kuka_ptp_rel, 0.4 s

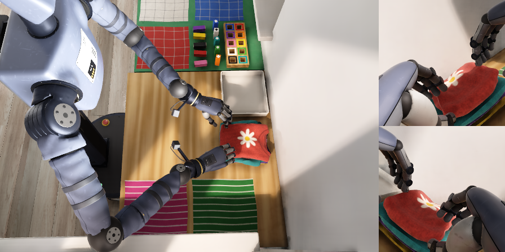R joints 36 58 -76 100 131 18 -57, 549 -198 877, 43 36 -83, 81 25 53, 37, tips 15 21 124, 21 73 125, 4 73 125, -13 73 122, -28 74 109. L joints 22 11 -57 91 -23 -37 62, 549 -85 877, 43 -35 -83, -81 25 -53, 36, tips 15 -21 125, 21 -72 125, 4 -73 126, -12 -73 122, -28 -75 109. Torso joints 775. Base. Camera 403 -534 1985, 2 37 -93, 100 -3 1

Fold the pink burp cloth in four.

R: PTP_REL {A1 2.59, A2 5.19, A3 -4.18, A4 7.24, A5 6.70, A6 2.73, A7 -4.32}
R: GRIP(36.5)
L: PTP_REL {A1 -0.93, A2 2.70, A3 -1.62, A4 7.79, A5 2.46, A6 -6.14, A7 -0.94}
L: GRIP(36.1)
